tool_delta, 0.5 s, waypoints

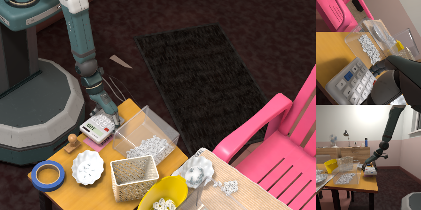R -13 1534 1180, -11 98 -14, 81 1 -59, 96, tips 15 -12 123, 21 98 125, 4 98 125. Camera 1581, 9 76 64, 99 -12 0

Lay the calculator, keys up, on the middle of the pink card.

R479501503500499503485t501533505i499479501m500489500
